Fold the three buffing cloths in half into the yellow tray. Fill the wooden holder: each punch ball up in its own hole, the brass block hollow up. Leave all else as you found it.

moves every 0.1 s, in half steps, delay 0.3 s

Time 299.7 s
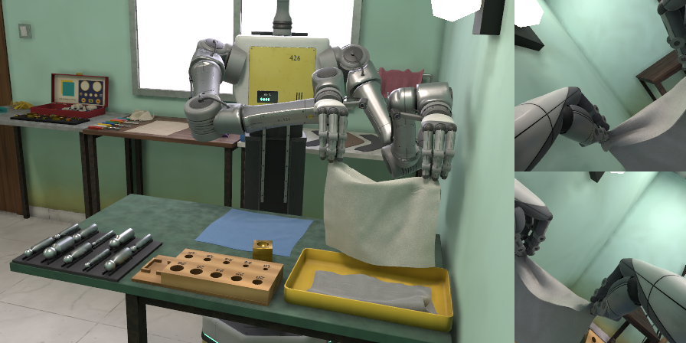C516 R545565507495587451492451413000t516536636i525551635m506554637r489551632e469559581 L591569493490587452518549585000t517459636i525446635m506448636r489449631e611589608

Rt503522493 Lt502480493
Rt503522493 Lt502480493
Rt503522493 Lt502480493
Rt503522493 Lt502480493
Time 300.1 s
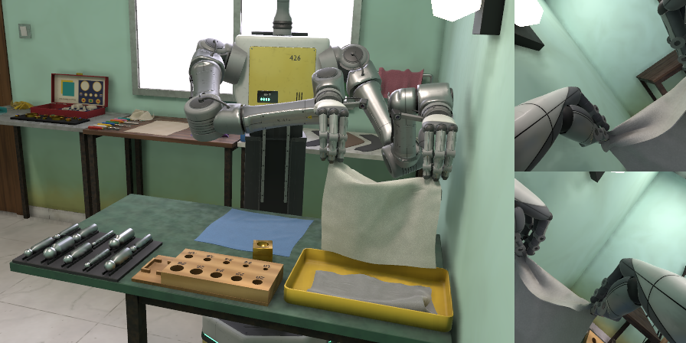C516 R545565506495587451492451413000t516536636i525551635m506554637r489551632e469559581 L591569492490587451518550585000t517459636i525446635m506448636r489449631e610589608

Rt503522493 Lt502480493
Rt503522493 Lt502480493
Rt503522493 Lt502480493
Rt503522493 Lt502480493
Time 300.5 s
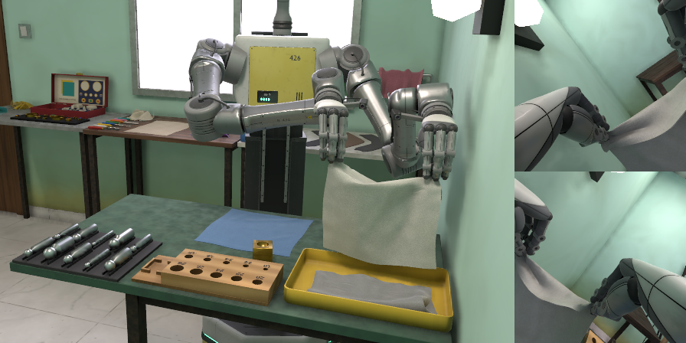C516 R545565506495587451492451413000t516536636i525551635m506554637r489551632e469559581 L591569492490587451518550585000t517459636i525446635m506448636r489449631e610589608

Rt503522493 Lt502480493
Rt503522493 Lt502480493
Rt503522493 Lt502480493
Rt503522493 Lt502480493
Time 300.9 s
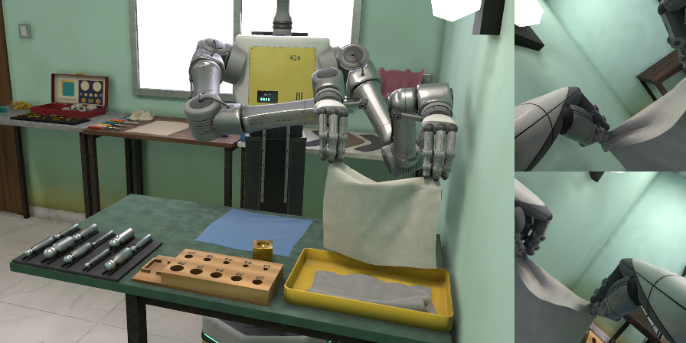C516 R545565506495587451492451413000t516536636i525551635m506554637r489551632e469559581 L591569492490587451518550585000t517459636i525446635m506448636r489449631e610589608

Rt503522493 Lt502480493
Rt503522493 Lt502480493
Rt503522493 Lt502480493
Rt503522493 Lt502480493
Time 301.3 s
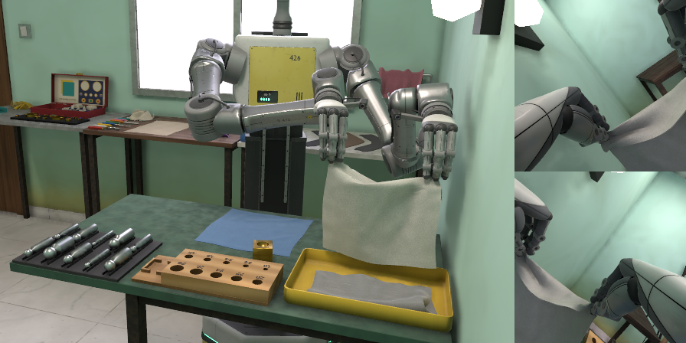C516 R545565506495587451492451413000t516536636i525551635m506554637r489551632e469559581 L591569492490587451518550585000t517459636i525446635m506448636r489449631e610589608

Rt503522493 Lt502480493
R496500499t503522493 L497500504t502480493
R495504493t503522493 L497504504t502480493
R491510489t503522493 L495512503t502480493
R492516485t503522493 L495518503t502480493
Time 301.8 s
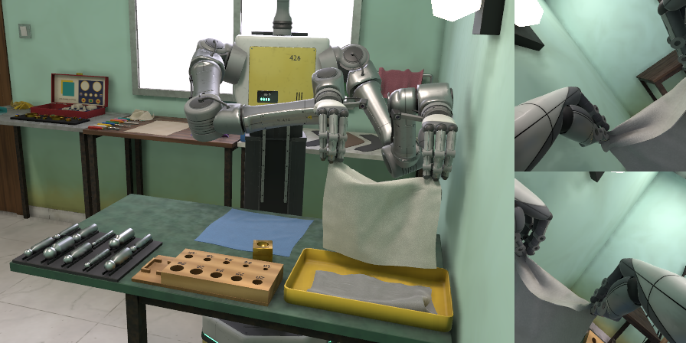C516 R545565506495587451492451413000t516536636i525551635m506554637r489551632e469559581 L591569492490587451518550585000t517459636i525446635m506448636r489449631e610589608

R490524484t503522493 L494528503t502480493
R488532484t503522493 L492536499t502480493
R486534484t503522493 L488540488t502480493
R487534480t503522493 L485536478t502480493
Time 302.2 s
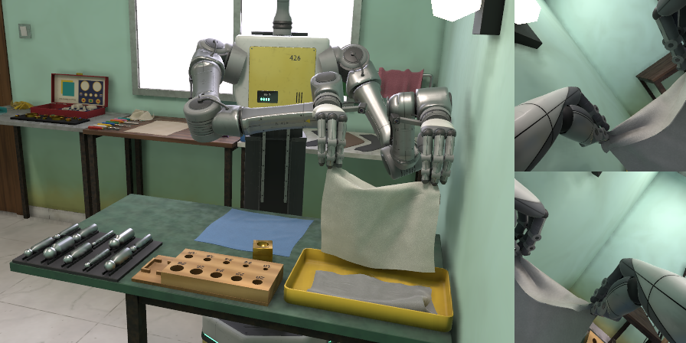C516 R544568503495587451492451413000t516536636i525551635m506554637r489551632e468559582 L591572493490587451518550585000t517459636i525446635m506448636r489449631e610591609

R487532478t503522493 L486534470t502480493
R487532474t503522493e496504501 L487530466t502480493
R487528474t503522493 L487528464t502480493
R488526472t503522493 L485526464t502480493
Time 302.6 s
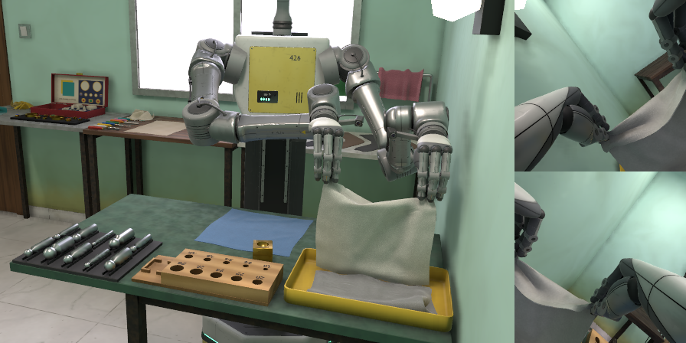C516 R542575499495587451492451413000t516536636i525551635m506554637r489551632e467562583 L589580489489587451518550585000t517459636i525446635m506448636r489449631e608593610

R488528472t503522493 L487528464t502480493
R488530472t503522493 L487528464t502480493
R488532472t503522493 L487532466t502480493
R488532472t503522493 L485530466t502480493
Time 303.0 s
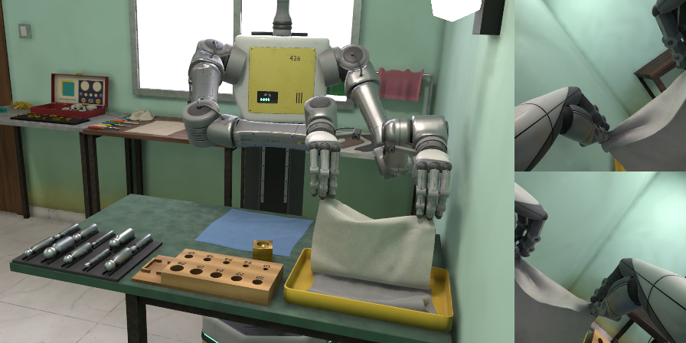C516 R540582493495587451492451413000t516536636i525551635m506554637r489551632e467563583 L586587481489587452518550585000t517459636i525446635m506448636r489449631e604591607

R488530472t503522493 L486532468t502480493
R490530472t503522493 L488530468t502480493
R491528475t503522493 L490528472t502480493
R491526479t503522493 L489524476t502480493
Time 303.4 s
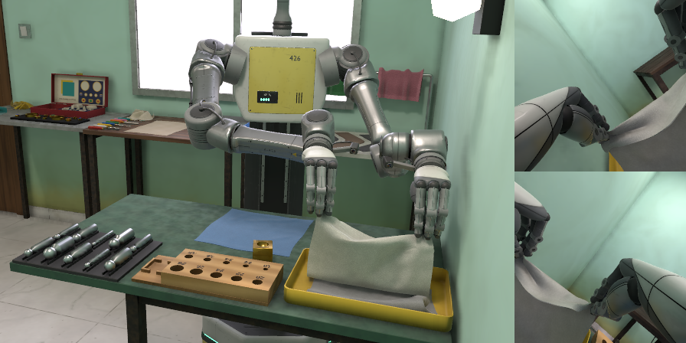C516 R538589487495587451493451413000t516536636i525551635m506554637r489551632e468565584 L584594473489587452518550585000t517459636i525446635m506448636r489449631e600588603

R490520482t503522493 L491520481t502480493
R492516487498500500500t503522493 L492516485t502480493
R495512491t503522493 L495510489t502480493
R495508493t503522493e508494499 L497508494t502480493
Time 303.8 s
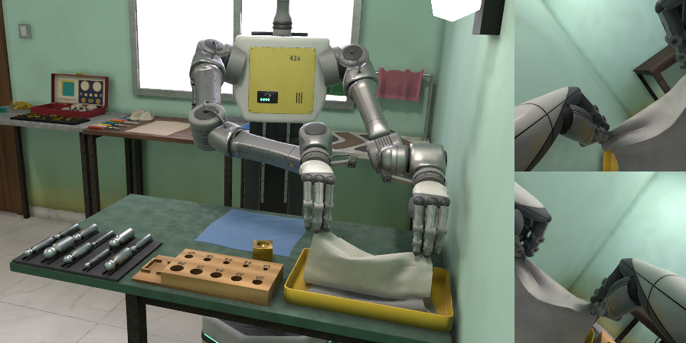C516 R536595481495587451493451413000t516536636i525551635m506554637r489551632e471566584 L582600467489587451518550585000t517459636i525446635m506448636r489449631e596585599

Rt503522493 L496504497t502480493
Rt503522493 Lt502480493
Rt503522493 Lt502480493
Rt503522493 Lt502480493
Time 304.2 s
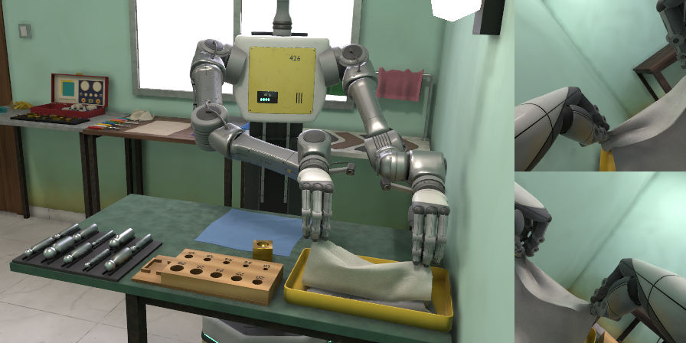C516 R535598478495587450493450414000t516536636i525551635m506554637r489551632e472566584 L582603465490587451518550585000t517459636i525446635m506448636r489449631e595583597

Rt503522493 Lt502480493
Rt503522493 Lt502480493
Rt503522493 Lt502480493
R499500504t503522493 Lt502480493
R501504506502500498500t503522493 L499500506502500498500t502480493
R503508510504500499500t503522493 L501504510504500499500t502480493
R502512514506500499500t503522493 L504508515506500499500t502480493
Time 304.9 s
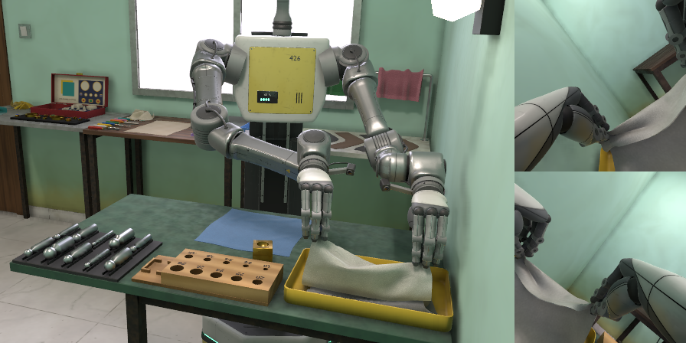C516 R535598478495587450493450414000t516536636i525551635m506554637r489551632e472565584 L581603464490587451518550585000t517459636i525446635m506448636r489449631e594582597

R503516521510500499500t503522493 L506510517508500499500t502480493
R507520525512500500500t503522493 L507514521512500498500t502480493
R510522530514500500500t503522493 L507516525515500496500t502480493
R509522534516500498500t503522493 L508514527517500496500t502480493
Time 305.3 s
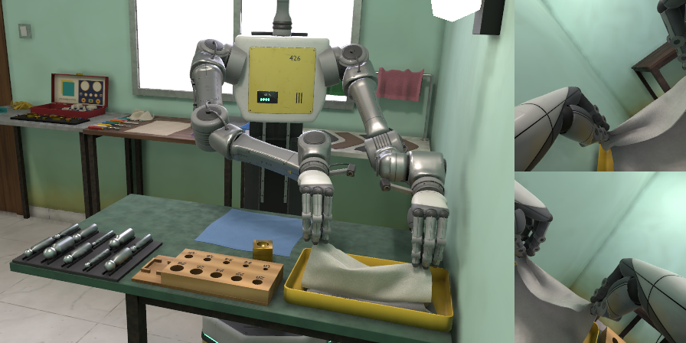C516 R536600480496588453492453412000t516536636i525551635m506554637r489551632e472566585 L582605466490588454518547586000t517459636i525446635m506448636r489449631e595583598

R509520538516500498500t503522493 L510514528517500496500t502480493
R509518538516500498500t503522493 L510512530517502496500t502480493
R511516538518500499500t503522493 L508512531517502496500t502480493
R511518538518500499500t503522493 L508512529519500497500t502480493
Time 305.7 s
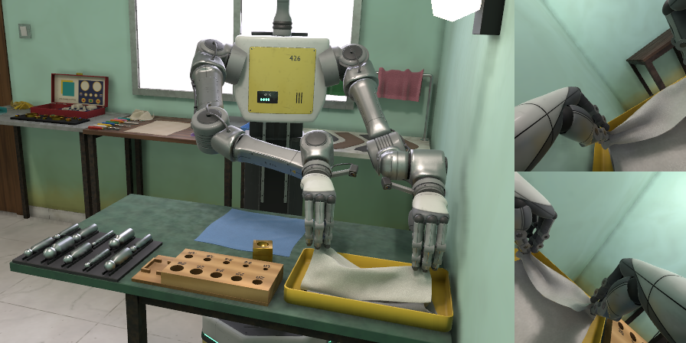C516 R538605487497593463492463408000t516536636i525551635m506554637r489551632e472568586 L584609471492593464519537591000t517459636i525446635m506448636r489449631e596584599

R511522536518500499500t503522493e510500501 L508514527519500497500t502480493
R509524534520500499500t503522493 L508516527521500495500t502480493
R508526527518500499500t503522493 L507520525519500495500t502480493
R505532519514500498500t503522493 L502524514513500496500t502480493
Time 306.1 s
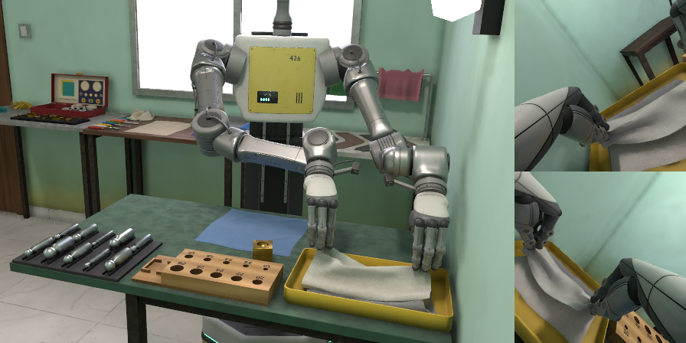C516 R541610494498597474492474404000t516536636i525551635m506554637r489551632e473570587 L586612477494597475520526595000t517459636i525446635m506448636r489449631e599585600

R499536508508500499500t503522493 L499528504506500499500t502480493
R494534497t503522493 L495526493t502480493
R495528491t503522493 L494524487502500500500t502480493
R494520487t503522493 L492518485t502480493
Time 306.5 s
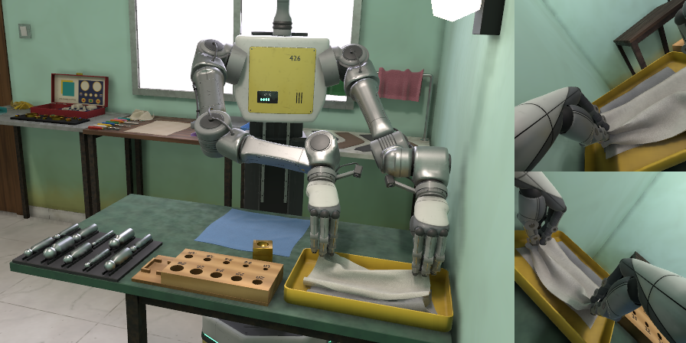C516 R543617499499599486491486401000t516536636i525551635m506554637r489551632e474571587 L588617481497599486520515597000t517459636i525446635m506448636r489449631e599584599

R494514487t503522493 L493514489t502480493
R493508491t503522493 L493506491t502480493
R497504495t503522493 L495504495t502480493
Rt503522493 Lt502480493
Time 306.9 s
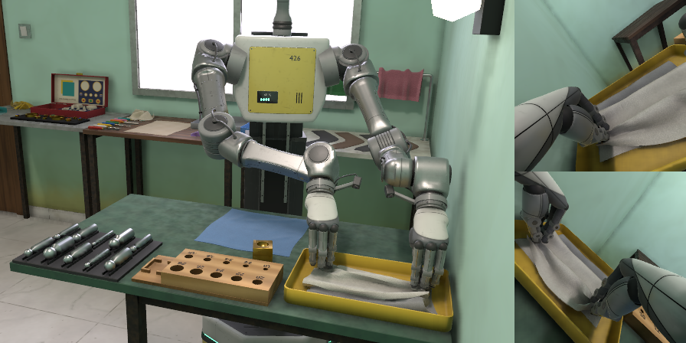C516 R542623497499599487491486401000t516536636i525551635m506554637r489551632e477572588 L587623478497599487520513597000t517459636i525446635m506448636r489449631e597581597

Rt503522493 L498498502t502480493
R498498502t503522493 Lt502480493
Rt503522493 Lt502480493
Rt503521493i498494497m500494496r500501500 Lt502482493i498509497m500504497r500499500
Rt501510496i500504500m501504498r500509501 Lt500493496i500499500m500495499r500490501
Rt499495498i501517502m501514500r500517501 Lt498508498i501485501m500483500r500482501
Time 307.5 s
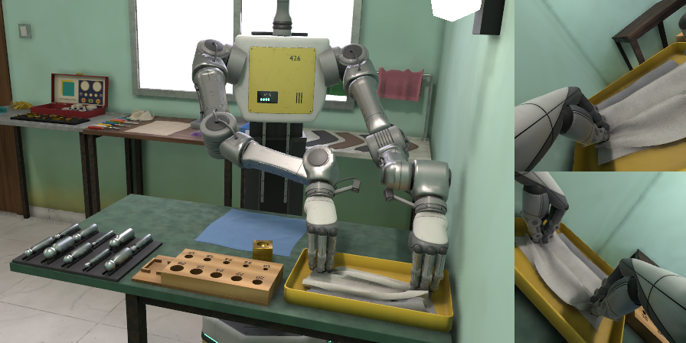C516 R541624495499599486491486401000t516536636i525551635m506554637r489551632e478572589 L587624477497599487520513597000t517459636i525446635m506448636r489449631e595579595

Rt498487499i500519501m500516500r500522501 Lt497516499i500483500m500479501r500478501
Rt497484500i499521500m499519500r500514499 Lt497518500i500479500m500485500r500487499
Rt498490500i499512499m499512499r500509499 Lt498511500i500487498m500490499r500490499
Rm500506499r500505499 Li500493499
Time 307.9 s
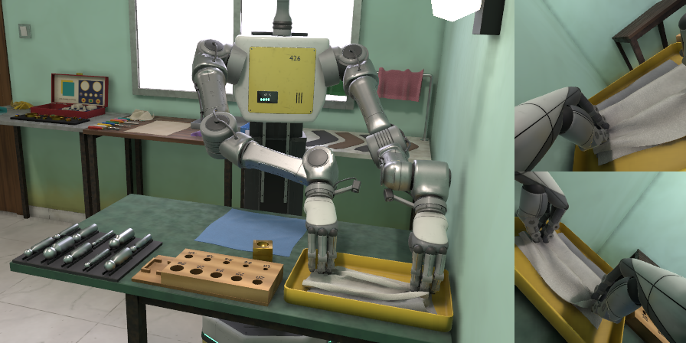C516 R541624495499599486491486401008t516538634i526561636m507562636r489563632e478572589 L587624477497599487520513597005t517461634i525440637m506438636r489436632e595579595

Ri500501500
Lr500499500
hold
Rt500501500
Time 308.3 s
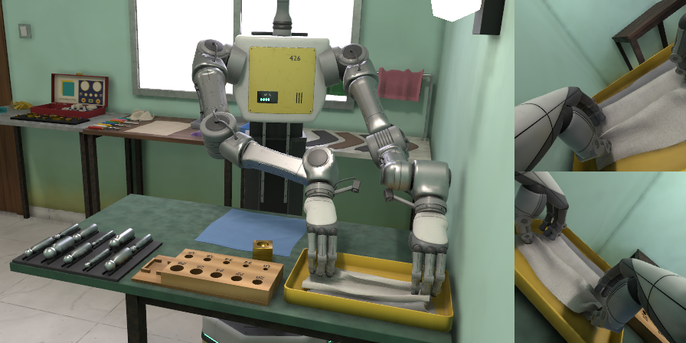C516 R541624495499599486491486401036t514525634i525577635m506577635r489576632e478572589 L587624477497599487520513597035t514475634i525424635m506424635r489423631e595579595

hold
Li500499500
Lt500495499i500501500r500504500
Lt501491499i500504500m500502500r500505500
R498496502 Lt501487497i499506499m500503499
L497494504t500491498r500503500
Lt500497500m500502500r500503500
R497496504 Lt499503501i500500501
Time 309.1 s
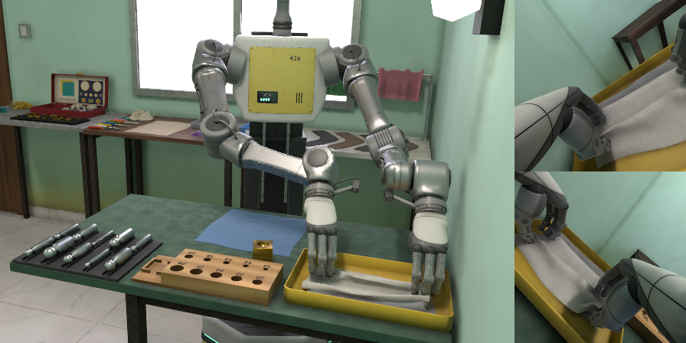C516 R541624495499599486491486401035t514525634i525577636m507577635r489577631e478572589 L587624477497599487520513597029t515470633i525425635m506425635r489427631e595579595

Lt499504502i501499501
R497494504 L499494504r500502500
R499492504 L499490504t499502501m500501500
R499486506 L499486506t499505501i500499501m500499501r500496500
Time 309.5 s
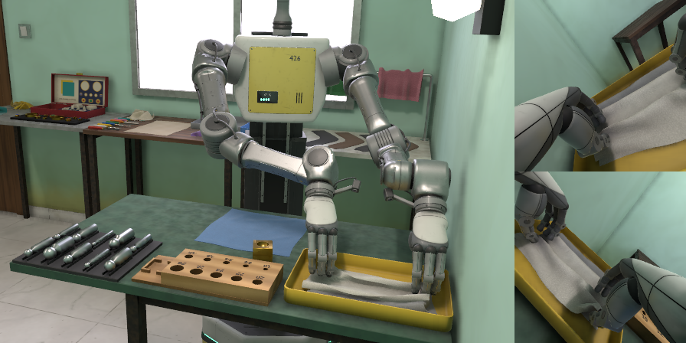C516 R541623495499599486491486401035t514525634i525577636m507577635r489577631e478572588 L586623477497599487520513597022t516466633i524428635m506427635r489430631e595579595

R501480508 L499480510t499507500i500496500m500496500r500492500
R500472512 L500472512i500496500m500496500
R502466516 L502466516m500497500
R501460518e491486491 L503460521
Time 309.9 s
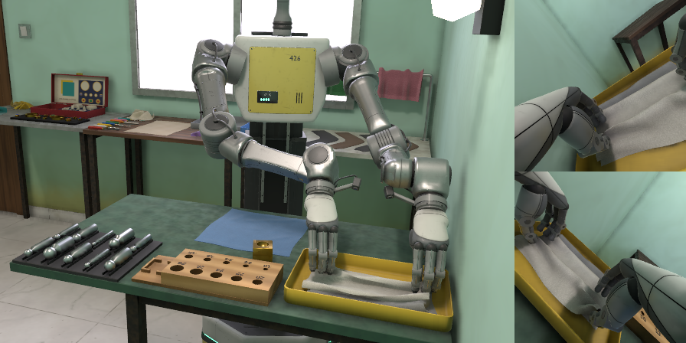C516 R542622496499599486492486401035t514525634i525577636m507577635r489577631e477572588 L587622477497599487520514597027t515470634i525427636m506427635r489429631e596579595

R505456523 L505456523
R505456523 L505454523
R503462523 L505462523
R503470519 L503470519
